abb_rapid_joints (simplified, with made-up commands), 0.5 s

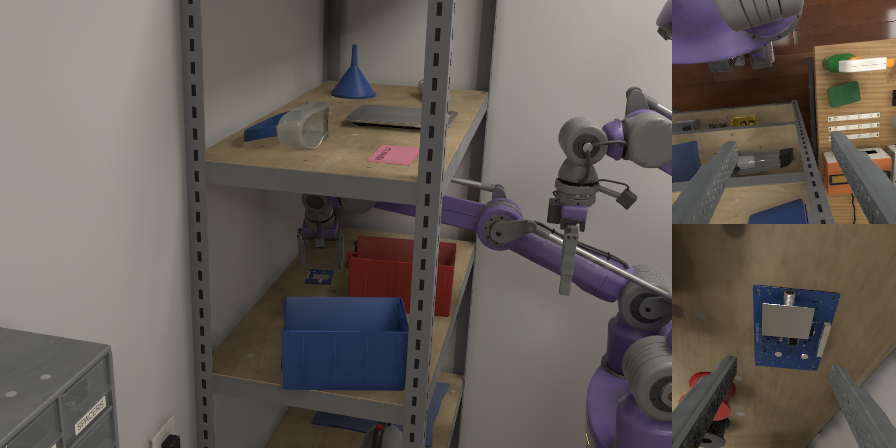R joints -1 62 77 -25 81 84, 715 -267 32, 7 -42 -90, 99 17 0, 80. L joints 9 -41 58 1 84 -9, 151 199 259, 0 0 -100, 0 100 0, 80. Torso joints 316. Camera 205 1534 796, 24 -91 -33, -96 -26 2
T_ROB_R: MoveAbsJ [-0.8,62.0,76.9,-25.3,81.2,84.0], v10, fine, tool0;
T_ROB_R: g_MoveTo 80.0;
T_ROB_L: MoveAbsJ [9.1,-40.7,57.8,0.9,84.5,-9.1], v10, fine, tool0;
T_ROB_L: g_MoveTo 80.0;
Set_torso [316.4];

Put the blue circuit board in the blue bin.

T_ROB_R: MoveAbsJ [-0.8,63.3,79.0,-25.3,81.3,84.2], v40, fine, tool0;
T_ROB_L: MoveAbsJ [9.0,-40.7,57.9,0.9,84.5,-9.0], v10, fine, tool0;
